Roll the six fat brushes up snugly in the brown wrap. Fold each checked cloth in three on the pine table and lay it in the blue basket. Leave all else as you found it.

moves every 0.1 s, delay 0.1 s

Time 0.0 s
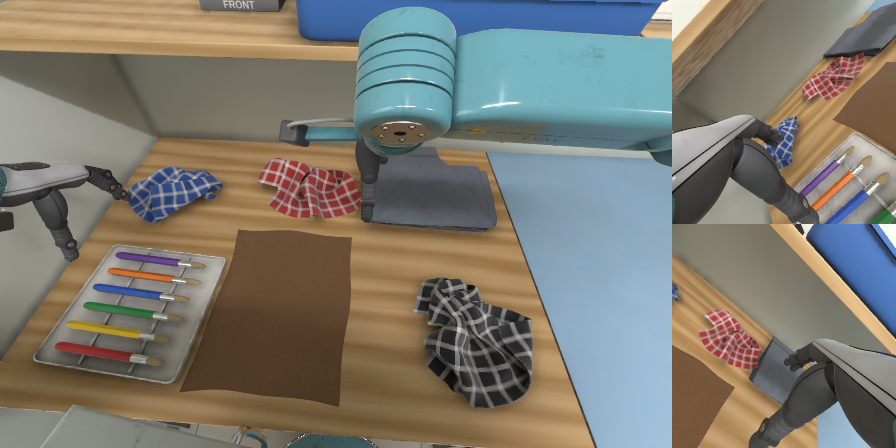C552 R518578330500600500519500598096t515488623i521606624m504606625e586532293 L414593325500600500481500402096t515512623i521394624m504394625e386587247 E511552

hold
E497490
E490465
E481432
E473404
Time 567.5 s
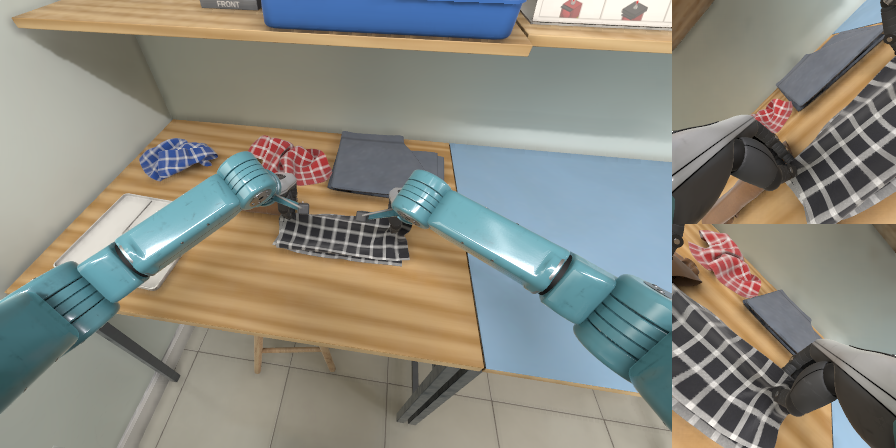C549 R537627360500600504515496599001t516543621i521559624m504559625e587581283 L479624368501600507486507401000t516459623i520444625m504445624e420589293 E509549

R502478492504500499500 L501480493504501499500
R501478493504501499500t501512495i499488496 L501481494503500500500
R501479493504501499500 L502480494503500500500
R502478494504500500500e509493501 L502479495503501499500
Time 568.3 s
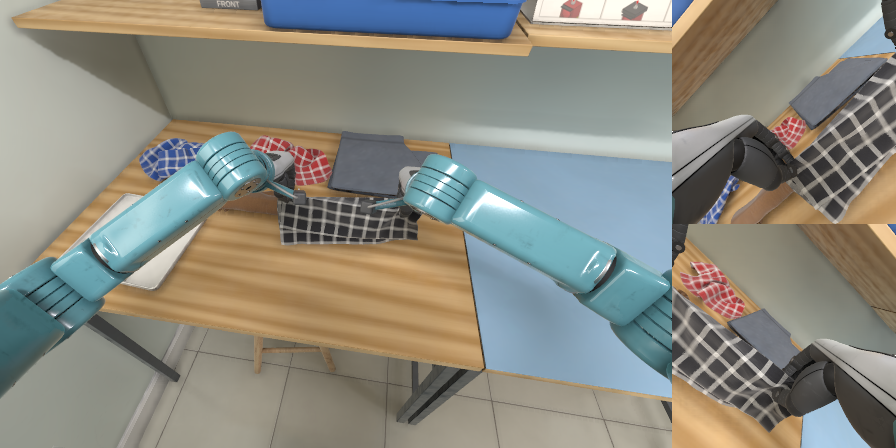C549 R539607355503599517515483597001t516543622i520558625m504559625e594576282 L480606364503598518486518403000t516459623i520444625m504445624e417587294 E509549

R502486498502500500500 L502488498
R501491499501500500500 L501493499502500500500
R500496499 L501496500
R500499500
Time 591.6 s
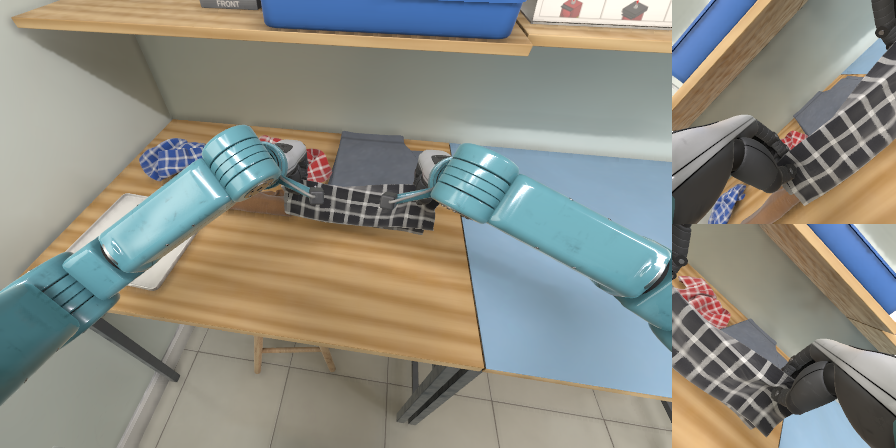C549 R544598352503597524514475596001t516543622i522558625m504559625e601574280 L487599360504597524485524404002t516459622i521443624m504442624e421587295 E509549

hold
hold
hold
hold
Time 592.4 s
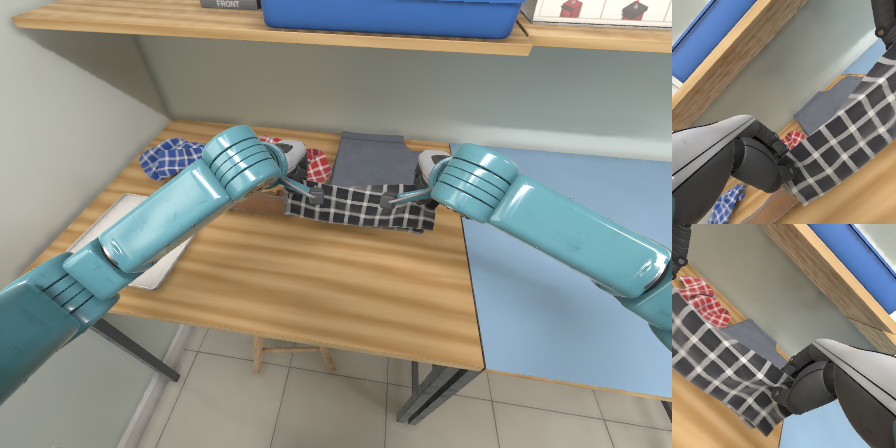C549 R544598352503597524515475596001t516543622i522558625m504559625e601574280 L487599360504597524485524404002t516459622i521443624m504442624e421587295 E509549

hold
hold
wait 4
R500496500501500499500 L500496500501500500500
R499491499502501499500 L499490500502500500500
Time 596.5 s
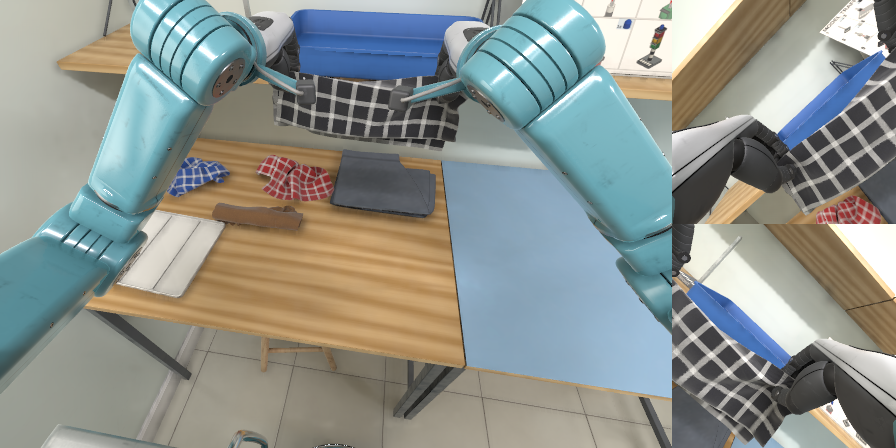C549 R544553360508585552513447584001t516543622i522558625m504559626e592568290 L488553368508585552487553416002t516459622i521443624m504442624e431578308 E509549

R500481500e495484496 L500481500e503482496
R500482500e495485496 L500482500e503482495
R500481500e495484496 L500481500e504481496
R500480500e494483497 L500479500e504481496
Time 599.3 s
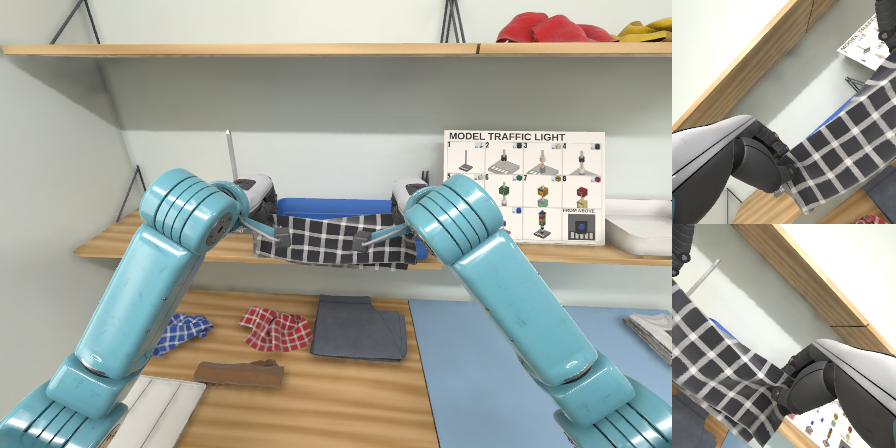C526 R531563366503585553505447585001t516543622i522558625m504559626e577584295 L474563370503585552495552415002t516459622i521443624m504442624e431589297 E503526

hold
hold
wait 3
B507500500
B521501500
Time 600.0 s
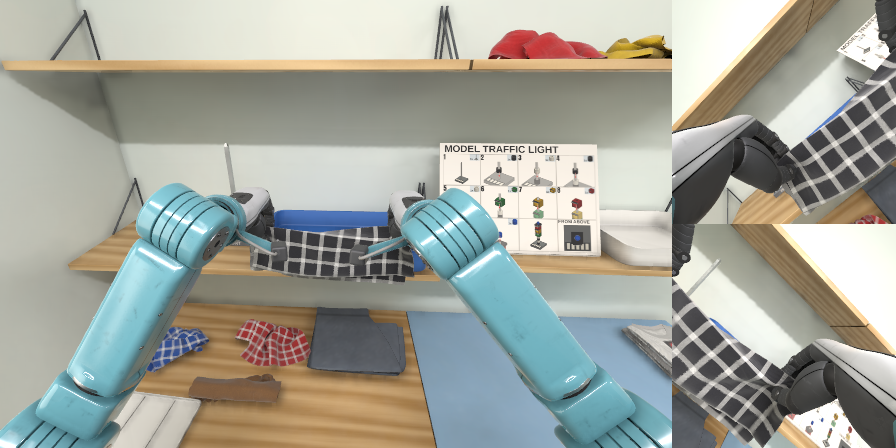C526 R531563367503585553504447585001t516543622i522558625m504559626e577584296 L474563370503585552496553415002t516459622i521443624m504442624e431590298 E503526

R500501504499500500500 B536501500
R500503507 B547501500
B554501500
B554502499
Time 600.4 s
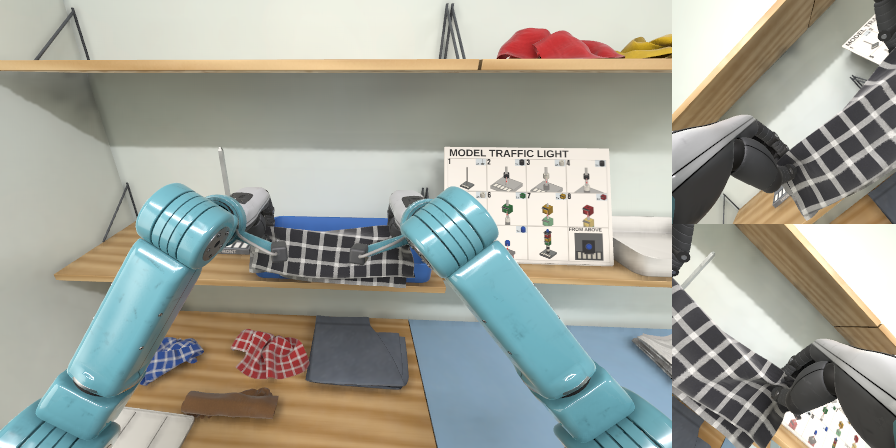C526 R531563367503585552504448585001t516543622i522558625m504559626e577584298 L474563369503585552496552415002t516459622i521443624m504442624e431590300 E503526

B548502499
B538501500
B525500500
hold
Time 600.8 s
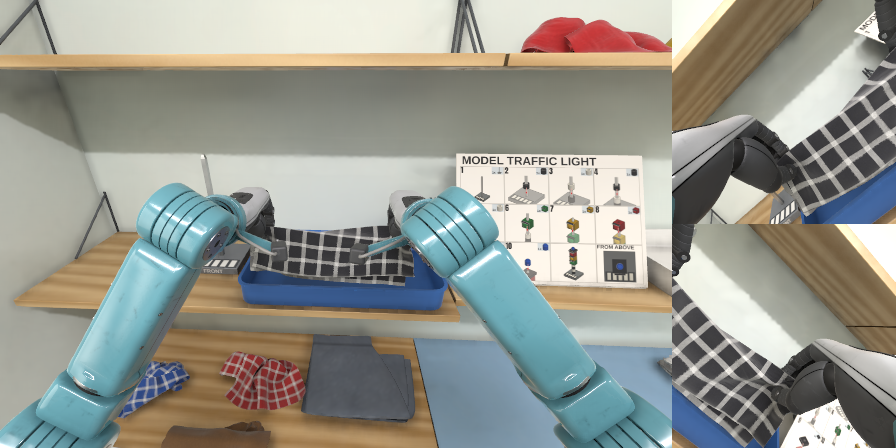C526 R531564366503586552504448585001t516543622i522558625m504559626e577584294 L474564369503585552496552415002t516459622i521443624m504442624e431589296 E503526

hold
hold
hold
hold
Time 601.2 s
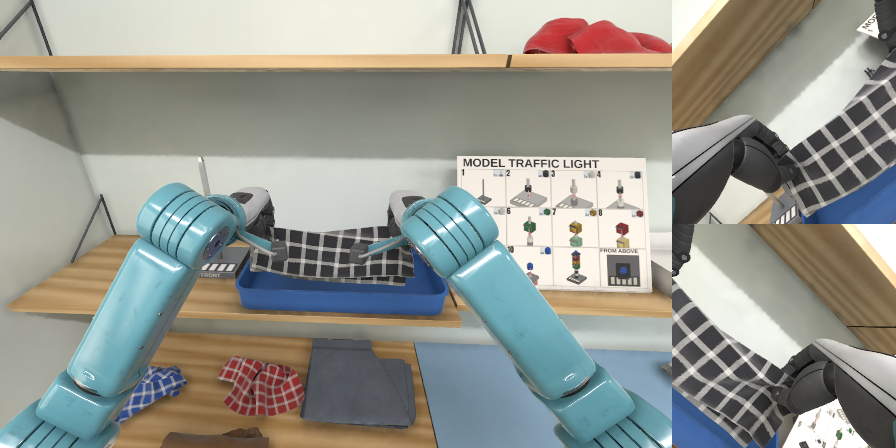C526 R531563367503585552504448585001t516543622i522558625m504559626e577584296 L474563370503585552496553415002t516459622i521443624m504442624e431590298 E503526

hold
hold
hold
hold
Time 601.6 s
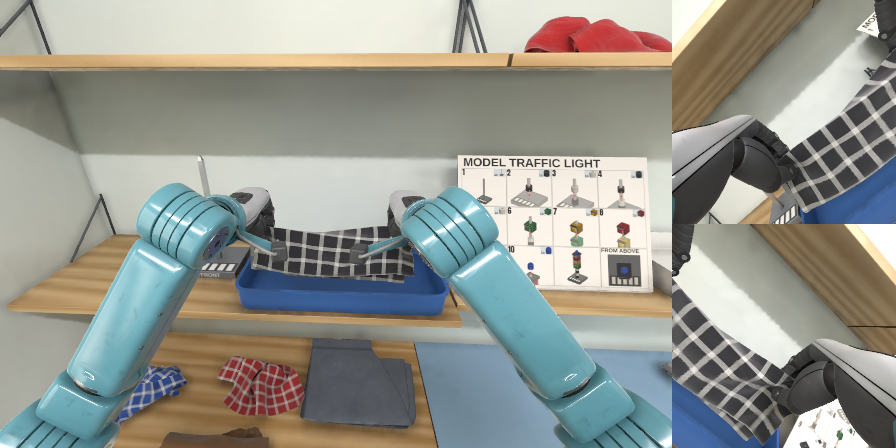C526 R531563367503585552504448585001t516543622i522558625m504559626e577584296 L474563369503585552496552415002t516459622i521443624m504442624e431590297 E503526

hold
hold
hold
hold
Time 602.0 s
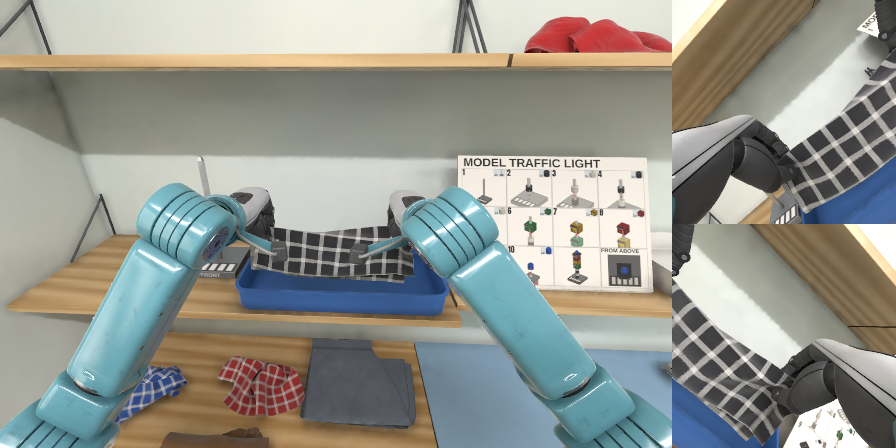C526 R531563367503585552504448585001t516543622i522558625m504559626e577584295 L474563369503585552496552415002t516459622i521443624m504442624e431590297 E503526

hold
hold
hold
hold
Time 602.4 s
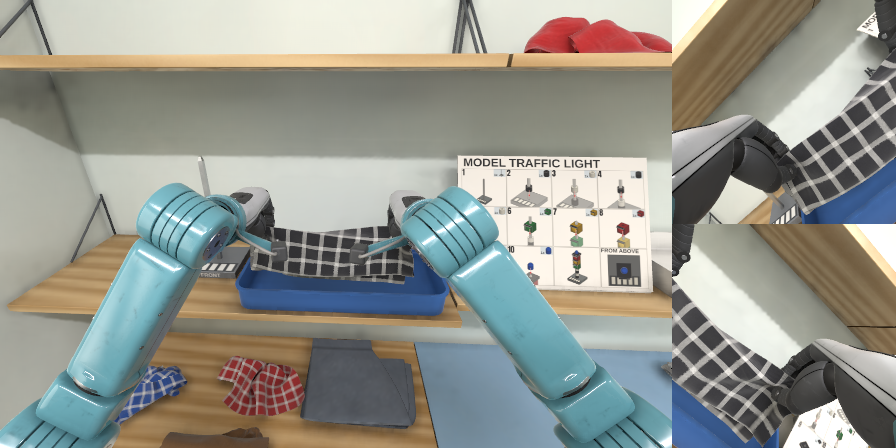C526 R531563367503585552504448585001t516543622i522558625m504559626e577584295 L474563369503585552496552415002t516459622i521443624m504442624e431590297 E503526

hold
hold
hold
R500501502 L500501502
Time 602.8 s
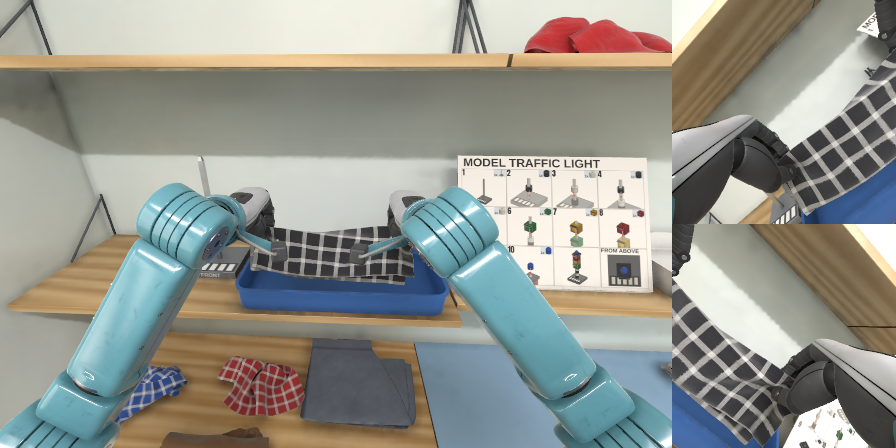C526 R531563367503585552504448585001t516543622i522558625m504559626e577584295 L474563369503585552496552415002t516459622i521443624m504442624e431590297 E503526

R501502505e506495501 L501502505
R502503510e509491503 L502503510
R503504514e508493502 L503504513
R503506516 L503505516
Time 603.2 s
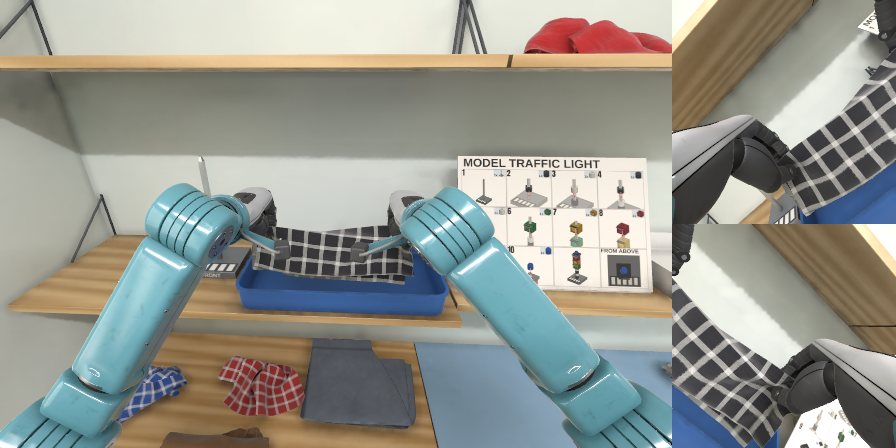C526 R532565371503585552504448585001t516543622i522558625m504559626e579582296 L475565374503585552496552415002t516459622i521443624m504442624e432589297 E503526

R504506518 L502506518
R504506518 L503507518
R503506518 L503506518
R503508518 L503507518
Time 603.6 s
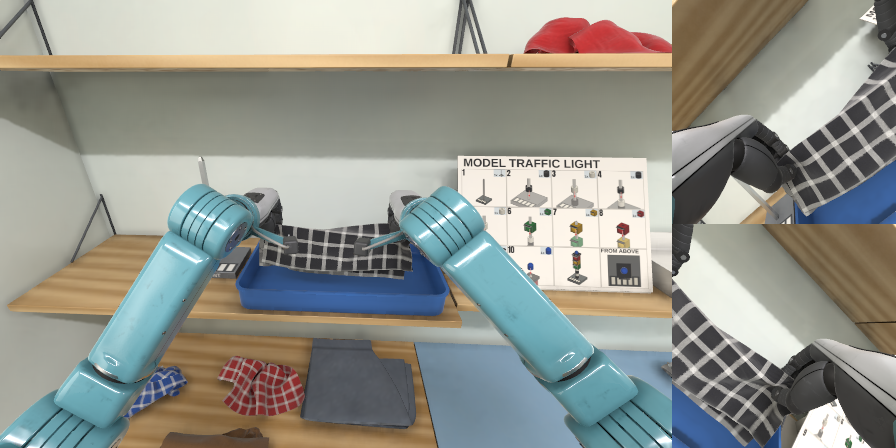C526 R533567378503585552504448585001t516543622i522558625m504559626e579581297 L476567381503585552496552415002t516459622i521443624m504442624e434588298 E503526

R503509517 L502509517
R502510516 L502510516500500500500
R502510515500499500500 L502511515
R502512514 L502512514499500500500
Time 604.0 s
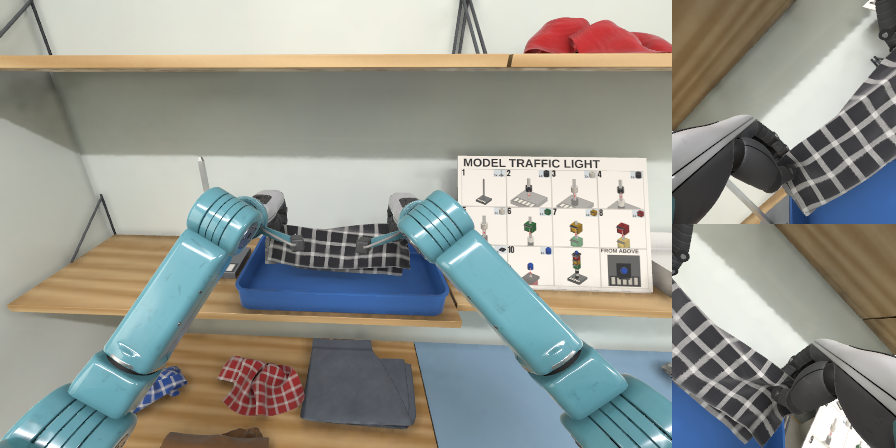C526 R534572386503586552504448585001t516543622i522558625m504559626e578581297 L477572389503586552496552414002t516459622i521443624m504442624e436588299 E503526

R502513513499500501500 L502513513
R501515512 L501514512e497497502
R500516512499500500500 L500516512499500500500e492495502
R500516512 L499515512e496496502
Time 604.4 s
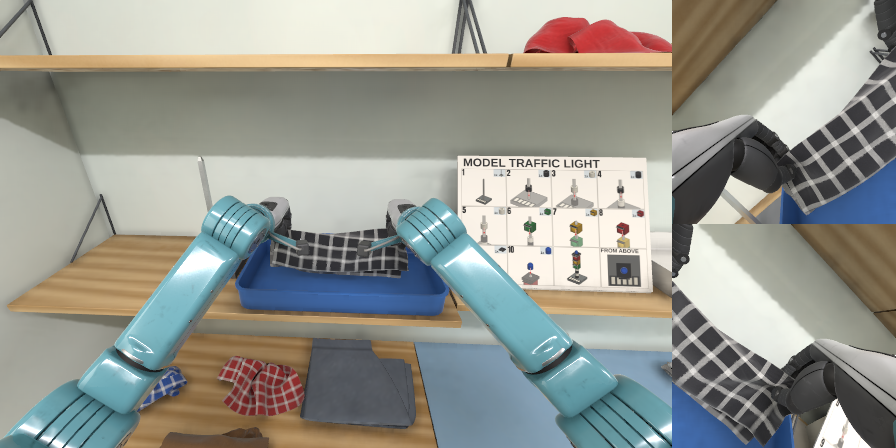C526 R534578391502586550504450586001t516543622i522558625m504559626e577582297 L477578394503587550496550414002t516459622i521443624m504442624e435586300 E503526

R501515512499500500500 L501515512499500500500e502498501
R501515513 L501515512499500500500
R501515513499500500500 L501514513499500500500
R501514513498500500500 L501514514498500500500
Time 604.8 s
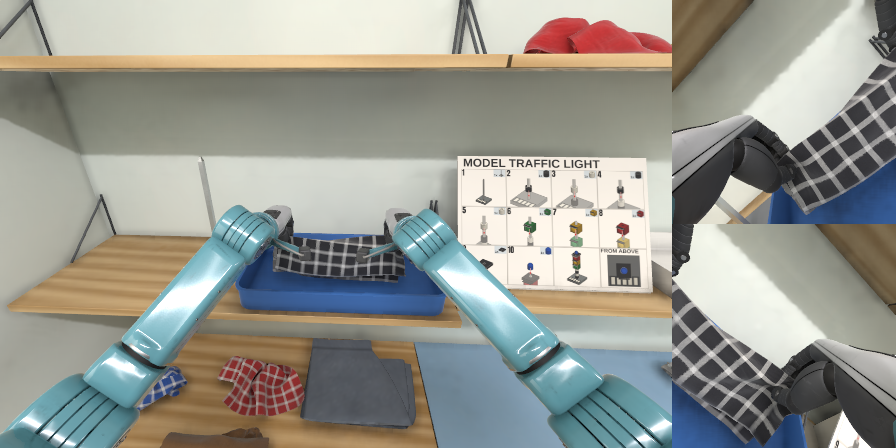C526 R535584396502587549504451587001t516543622i522558625m504559626e574581297 L477584399503587549496549413002t516459622i521443624m504442624e436586300 E503526

R501513514 L501514514
R501513515499500500500 L501513514499500500500
R501513515498500500500 L501513515499500501500
R501512515 L500512515498500501500
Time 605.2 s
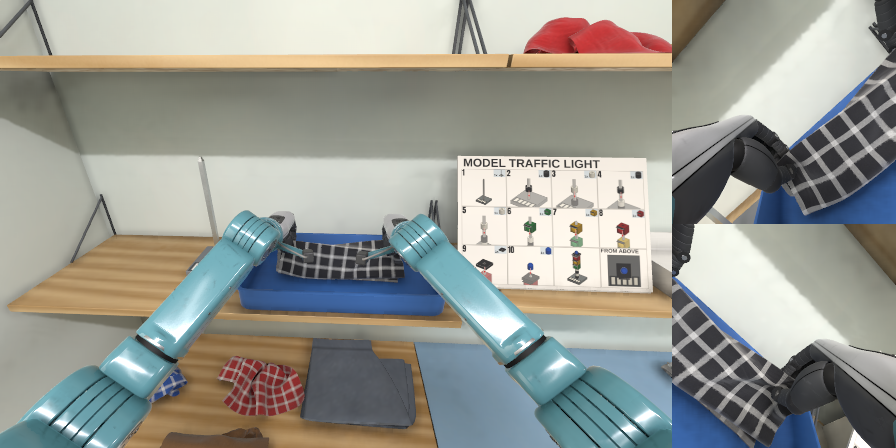C526 R535591403502589546504454589001t516543622i522558625m504559626e571579299 L478591406502589546496546411002t516459622i521443624m504442624e440583302 E503526

R501512515499500500500 L500512516
R501511516499500500500 L501512516499500500500
R501511516 L501511515499500500500
R501510515499500500500 L501510514
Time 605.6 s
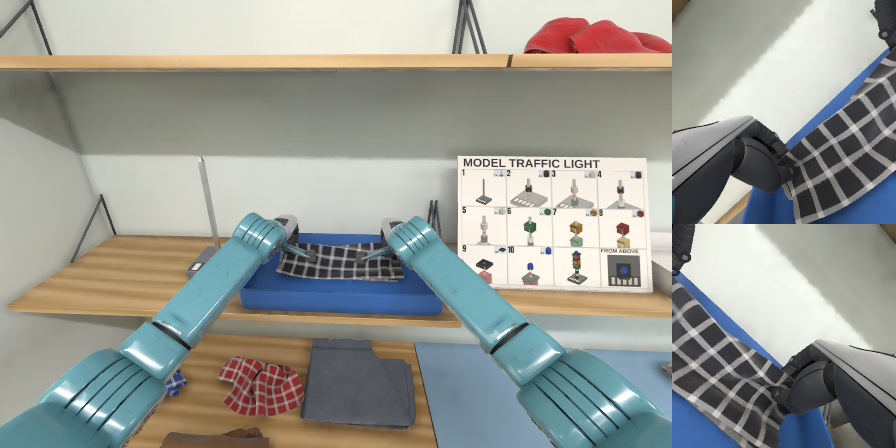C526 R535596410502590545504455589001t516543622i522558625m504559626e565574301 L478596412502590544496544411002t516459622i521443624m504442624e445579304 E503526

R500509513 L501509513499500500500
R500506509499500500500e491483505 L501506510
R501504506e495487504 L500504506
hold
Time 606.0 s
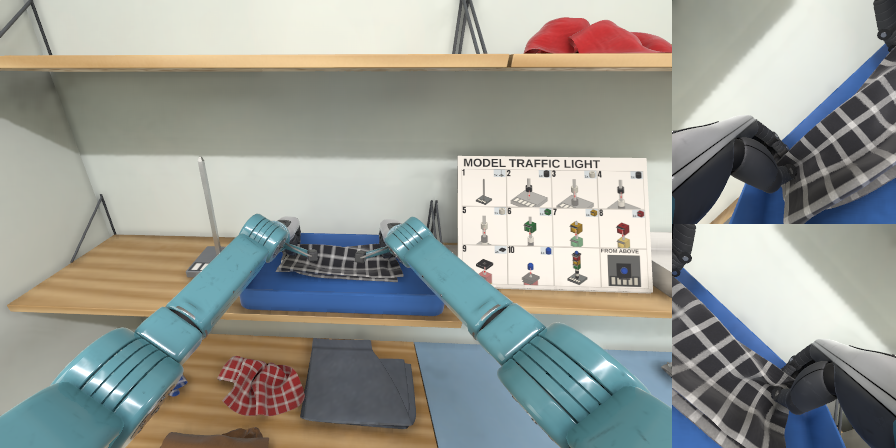C526 R536598413502590543504457590001t516543622i522558625m504559626e561568303 L478598416502590544496544410002t516459622i521443624m504442624e449574306 E503526

hold
hold
hold
hold
R500502501 L500502501
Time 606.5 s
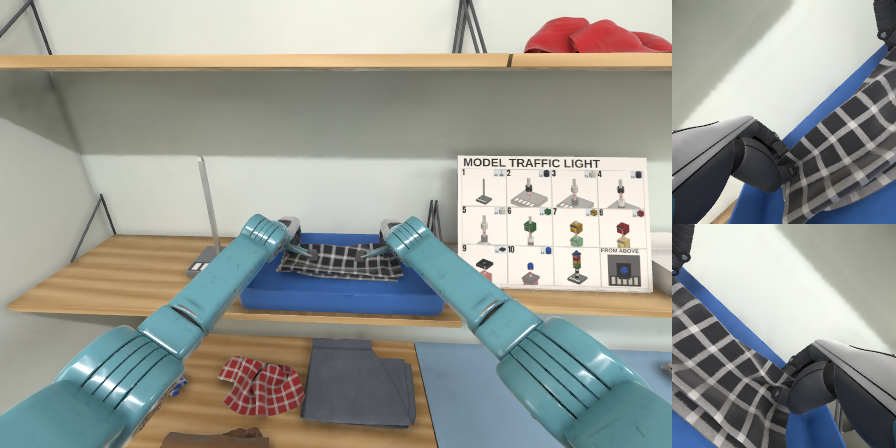C526 R536598413502590543504457590001t516543622i522558625m504559626e560567303 L478598416502590544496544410002t516459622i521443624m504442624e449574306 E503526

R499503502 L500504502
R499504502 L500505502
R500504502 L500504502
hold
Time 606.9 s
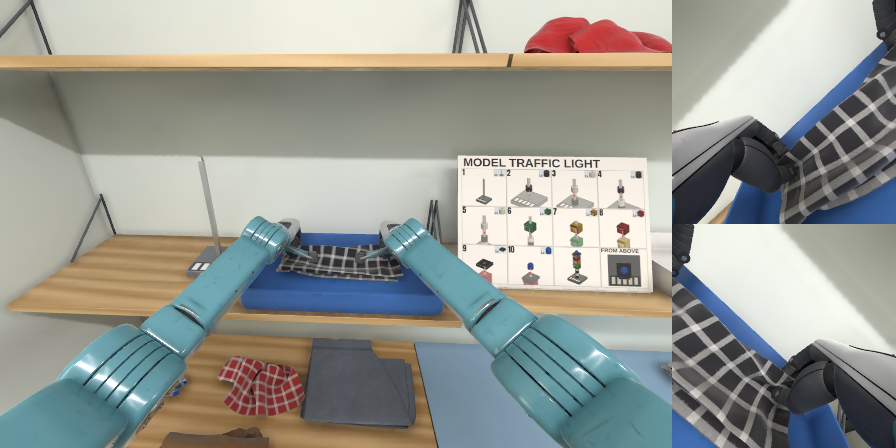C526 R536600414502590543504457590001t516543622i522558625m504559626e558566303 L478600417502590544496544410002t516459622i521443624m504442624e450574306 E503526

L500500501
L500500500
L500500500499500499500
hold
L500500500500500500500
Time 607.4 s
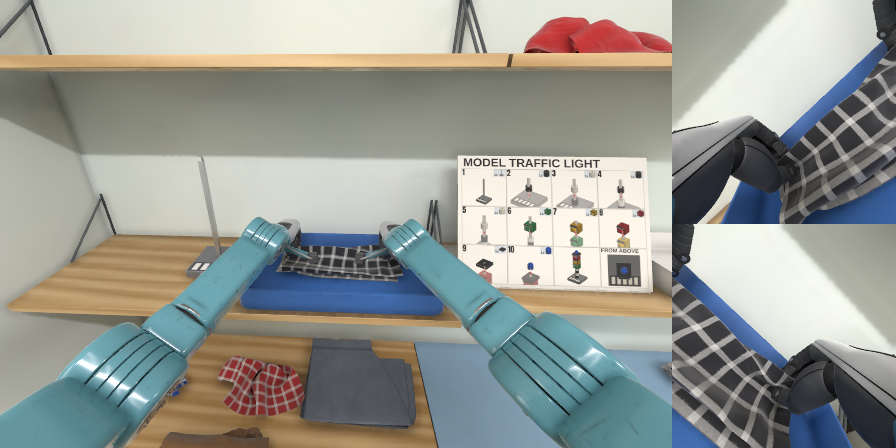C526 R535600414502590543504457590001t516543622i522558625m504559626e558566303 L478600417503590543496543410002t516459622i521443624m504442624e450573307 E503526

hold
hold
hold
R500500501501500500500t501514494e502498500 L500500501501500500500i499510497
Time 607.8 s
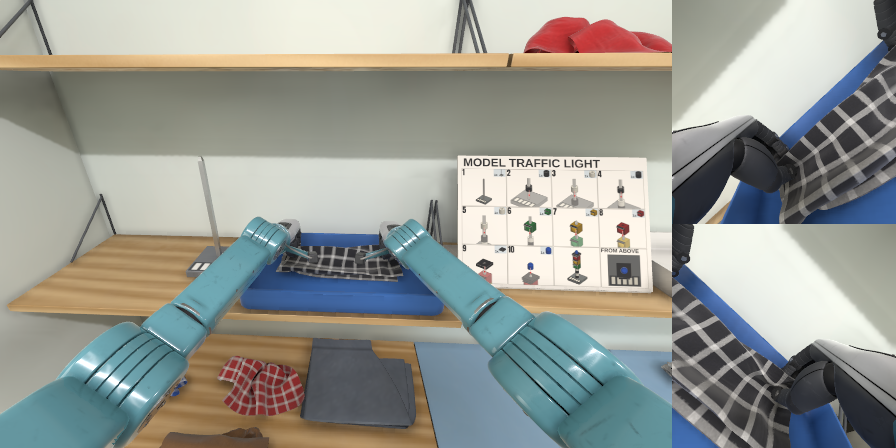C526 R535600414502590543504456590001t516543622i522558625m504559626e558566303 L478600417502590543496543410002t516459622i521443624m504442624e450573306 E503526

R500500502502500500500t500506497i499493497m500498498e503497501 L500499502502500500500t500496499i500504499m501500500
R500499502502500501500t499491501i499505500m500507500e502497501 L500499502t500510501i500493500m500492500
R500499502502500501500t499480502i500513500m500513500e501498501 L500499502502500500500t499518502i500485501m500487501
R500499502502500500500t499479502i500515501m500513500 L501498502t499520502i500484501m500488501
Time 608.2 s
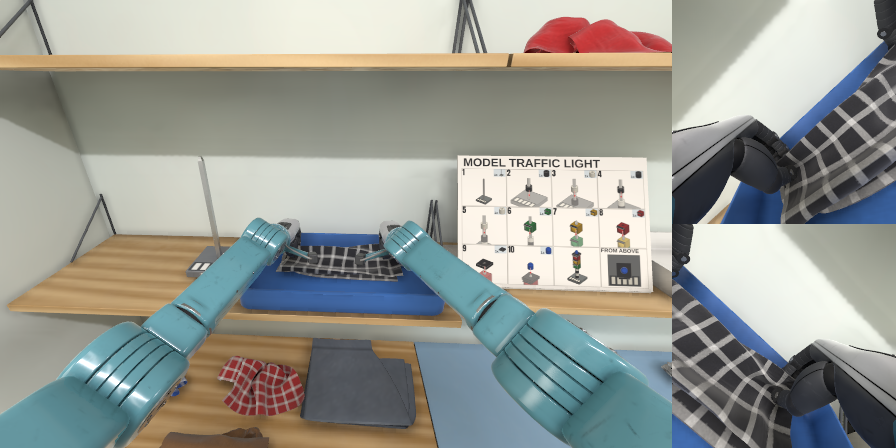C526 R535600415502589546504454589021t515530624i521566625m504568625e559565303 L478600418502589546496546411023t515471624i521433625m504432625e450573307 E503526

R500500502502500500500i500510500m500508500 L501499502502500500500t499512502i500491501
R500499502502500500500t500494500 L501498503502500500500t500505500i500497500
R500499502502500500500 L500500502502500500500
R500499502502500500500 L500499502502500500500
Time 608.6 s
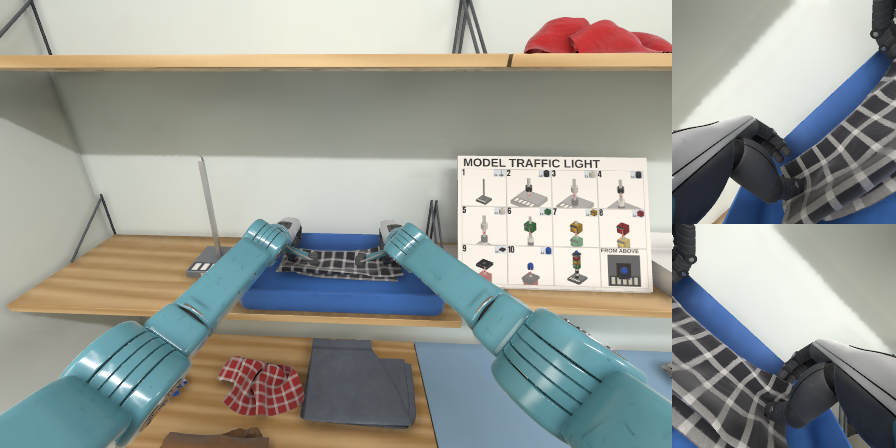C526 R536599416502587549504451587037t515521624i521573625m504573625e559565303 L478599419502588548496548413036t515479624i521428626m504428625e451573307 E503526

R500499502 L499500502502500500500
R500500502501500500500 L500499501
hold
R500500500
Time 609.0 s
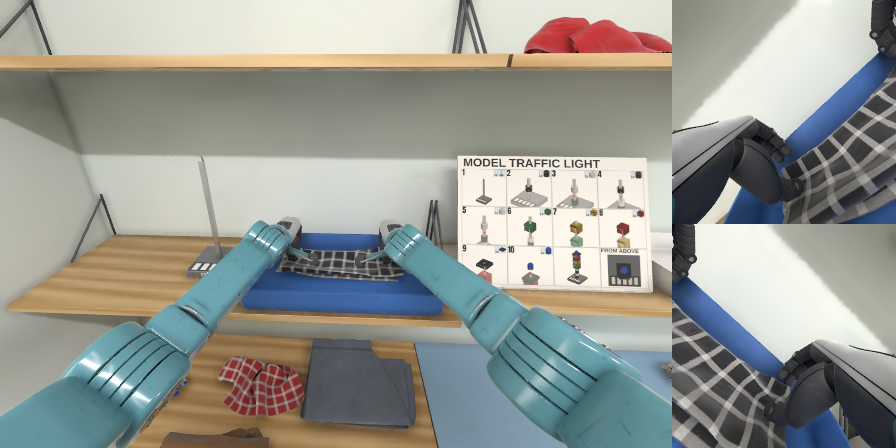C526 R536599417502587550504450587037t515521624i521573625m504573625e557564303 L478599419502587550496550413036t515479624i521428626m504428625e451573306 E503526

hold
hold
R500497500e504497500 L500497500
R500493500501500499500e508496501 L500493500501500500500
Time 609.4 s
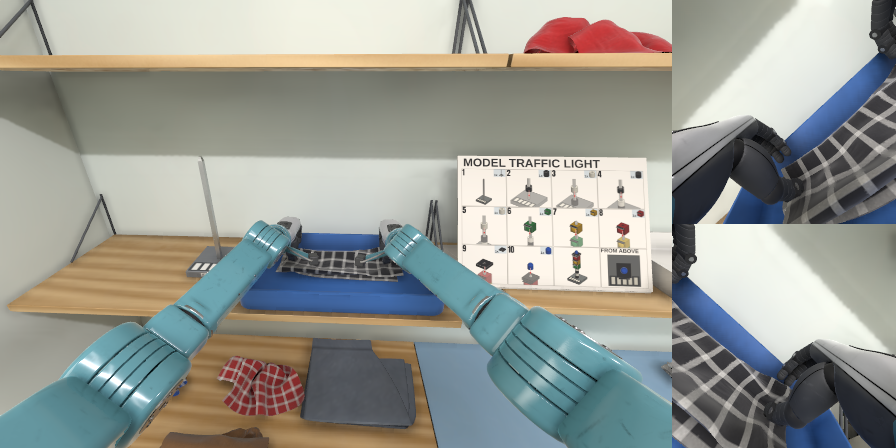C526 R535599417502587550504450587037t515521624i521573625m504573625e558564303 L478599419502587550496550413036t515479624i521428626m504428625e451573306 E503526

R501487499e513496502 L500487500
R501484497501500500500e516497503 L500484498501500500500
R500480495 L500480495
R500479493 L499480492
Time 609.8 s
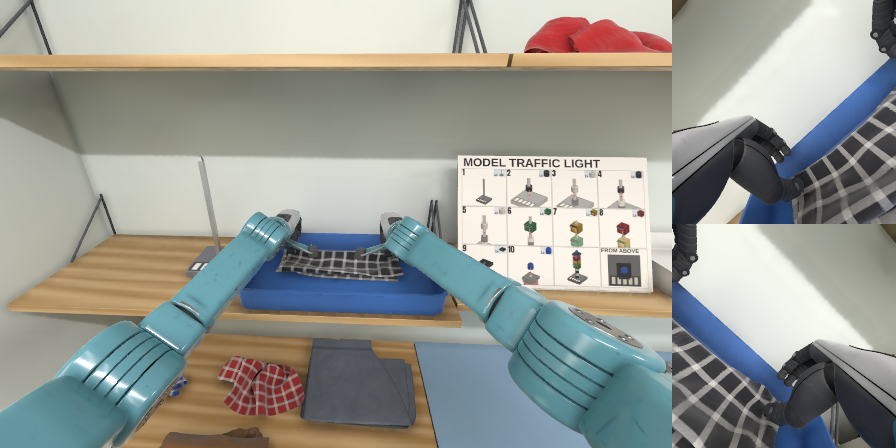C526 R536591415502586551504449586037t515521624i521573625m504573625e564563304 L478591418502586551496551414036t515479624i521428626m504428625e448573306 E503526

R500479490499500499500 L499479491
R499479489 L499479490
R499479488499500500500 L499480488499500500500
R499481487498500500500 L499481486498500500500
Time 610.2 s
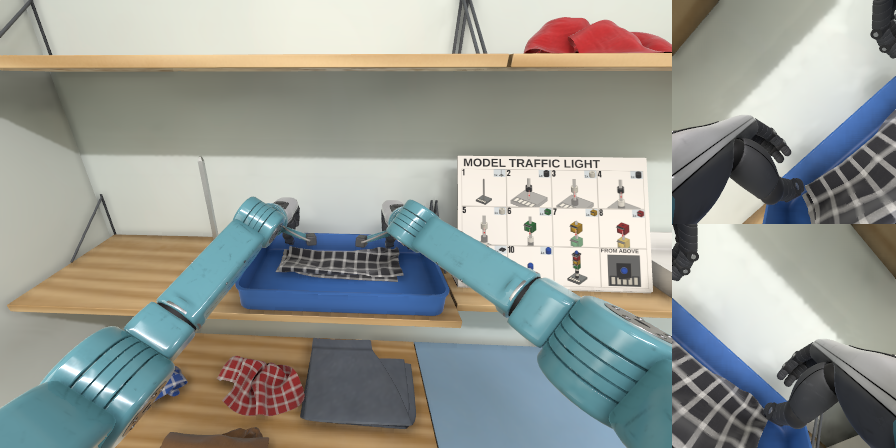C526 R535583411503586550504449586037t515521624i521573625m504573625e572561304 L478583414502586550496551414036t515479624i521428626m504428625e445575306 E503526

R500482488498500500500 L500482487498500500500
R500484489498500500500 L499484490
R499488492 L499488493499500500500
R499492495 L500492495
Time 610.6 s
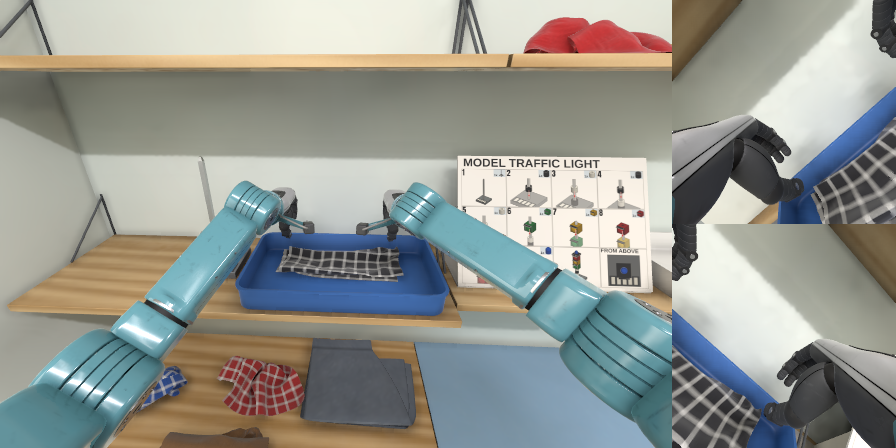C526 R535576406503587548504452587037t515521624i521573625m504573625e576559304 L478576409502587549496549413036t515479624i521428626m504428625e443575306 E503526

hold
L500499499
hold
R500500500
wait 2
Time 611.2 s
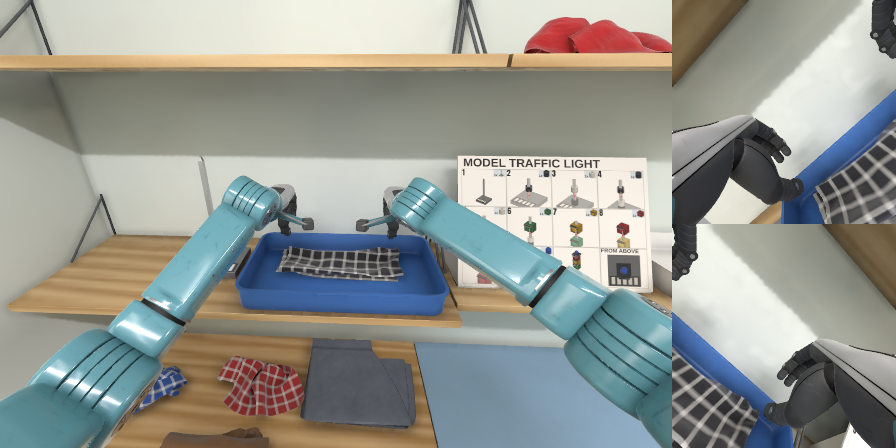C526 R535575406503588548504452587037t515521624i521573625m504573625e576559304 L478575409502587548496549413036t515479624i521428626m504428625e442575306 E503526

R500500494499500501500 L499500495499500500500
R499500487 L498500487e491505499
R498500477498500500500e517503496 L496500477498499500500e483509495
R498500468497500500500e521503495 L495500469497499500500e479512493
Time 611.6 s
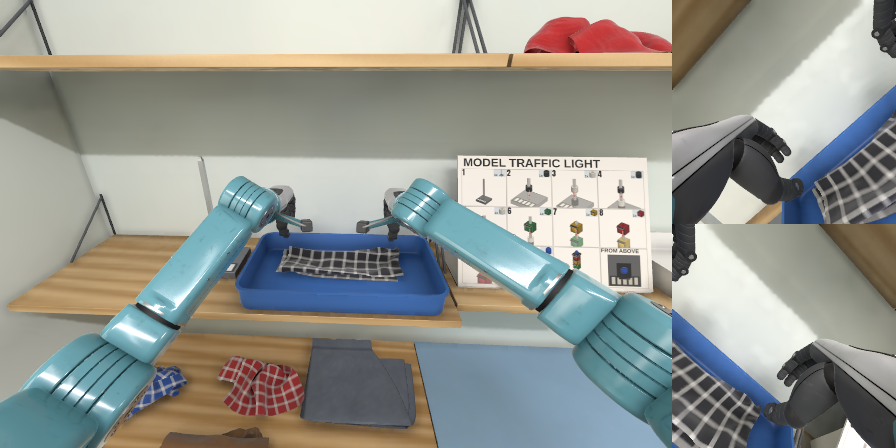C526 R535576399502589546504454588037t515521624i521573625m504573625e581561303 L477576401502588547496547412036t515479624i521428626m504428625e438577305 E503526

R497500461497500500500e524505493 L493500462496500500500
R497500457496500500500 L493501458496500501500
R496501456495500501500 L492500456496500501500
R495502456495500501500 L490501456495500500500
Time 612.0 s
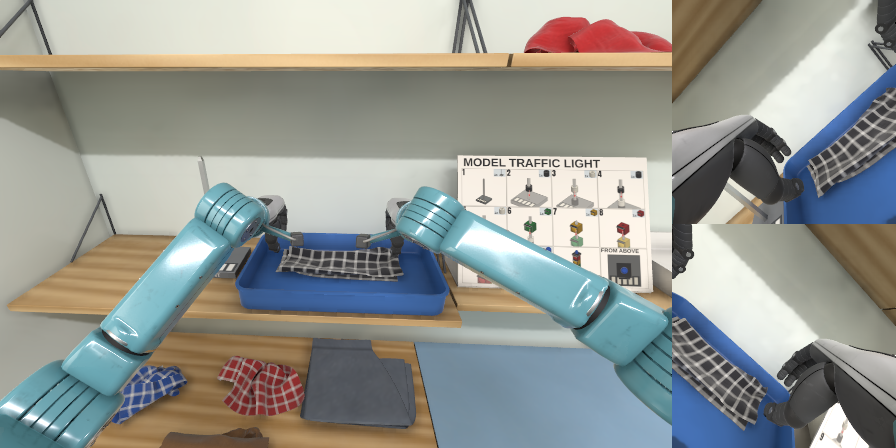C526 R533575383502591542504458590037t515521624i521573625m504573625e590563300 L474576386501590543496543410036t515479624i521428626m504428625e430584300 E503526

R494503456495500500500 L488503457495500500500
R492505456495500500500 L486505458495500500500e477507488
R490507456494500500500 L484506459494500500500e475505488
R489508457494500500500 L483507460494500500500e477506487
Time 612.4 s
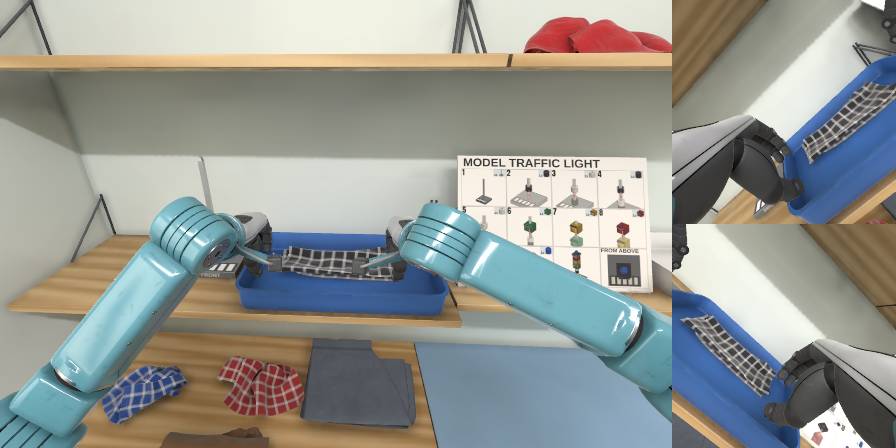C526 R530578361501594535504465593037t515521624i521573625m504573625e594566298 L468578365501593536496536407036t515479624i521428626m504428625e420588295 E503526

R488509460494500500500 L482509461494500500500
R486512465495499500500e494503501 L481510464495500501500
R480519476496498499500 L478516474496501501500
R474525487497497499500 L474523485497502501500
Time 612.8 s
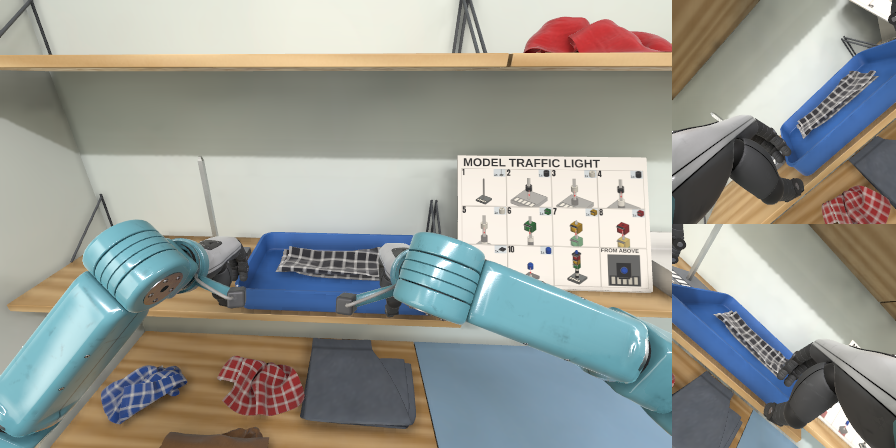C526 R523585348501595530502470595037t515521624i521573625m504573625e591568298 L459584352501595530494530405036t515479624i521428626m504428625e411592287 E503526

R470530495498496499500 L471529494
R468531499500495498500 L469532499499502501500
R468531501500495498500 L469533500500503501500
R468532501500495499500 L469533500500503501500
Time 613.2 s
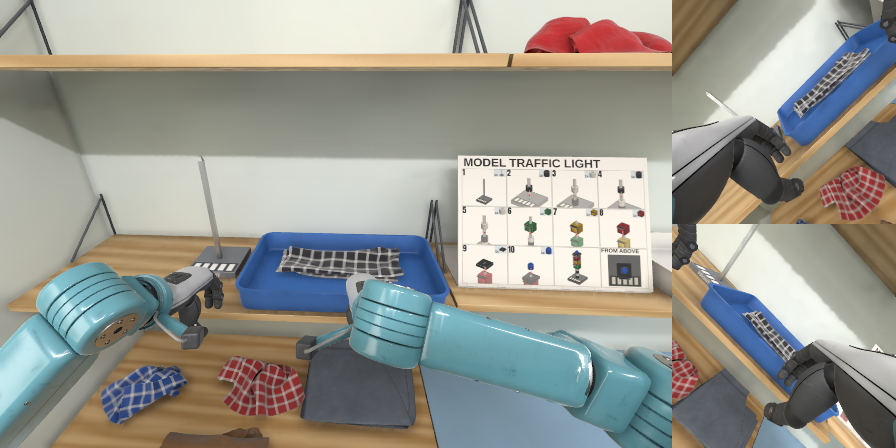C526 R511596348502596529496471596037t515521624i521573625m504573625e582575299 L448596351501596529491529405036t515479624i521428626m504428625e399596272 E503526

R468532500500494499500e478511500 L469533500500502501500
R468532500500494499500e478511499 L470533501500502501500
R471528501500495499500e478510499 L472530501500503501500
R475525500500496499500e480509498 L476526500
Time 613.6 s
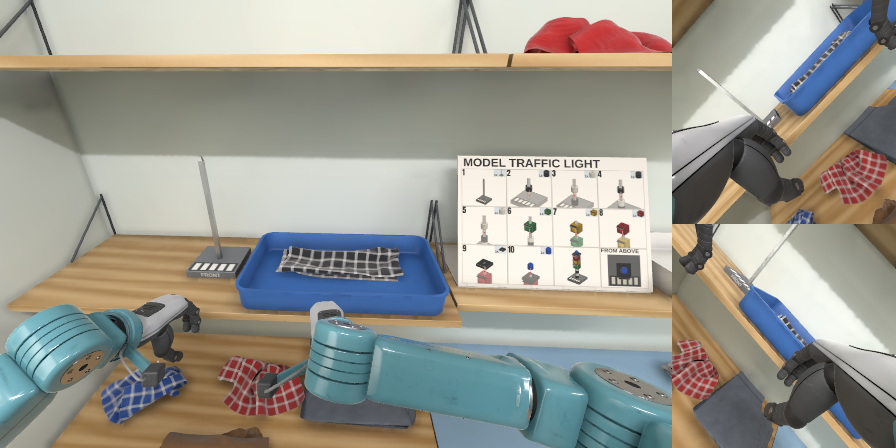C526 R498609348501596529488471595037t515521624i521573625m504573625e572579298 L435609351501596529487529405036t515479624i521428626m504428625e391596259 E503526

R481519500500497499500e485506498 L482519500500501500500
R488512500 L488513500500501500500
R494506500 L494507500
hold
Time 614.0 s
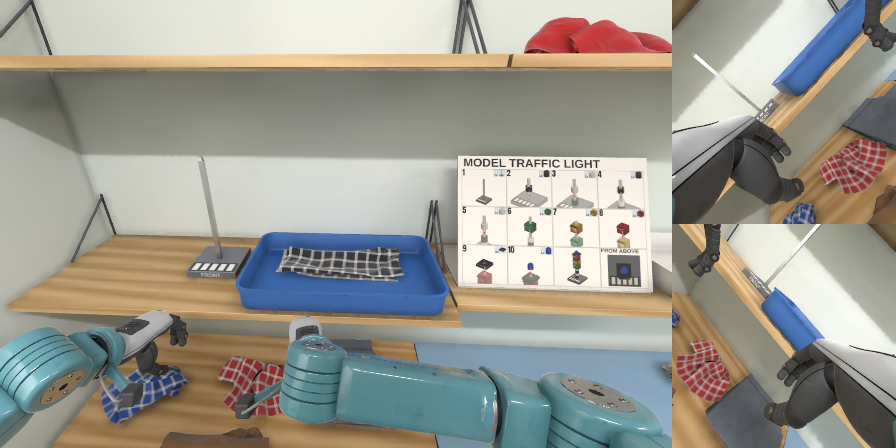C526 R492616348502596529485472595037t515521624i521573625m504573625e567581298 L429616351501596529486529405036t515479624i521428626m504428625e388595254 E503526

hold
hold
R501501500500499500500 L501501500
R500505500e500515496 L501505500e501506501
R500511500500500500500e497528493 L500511500e501512501
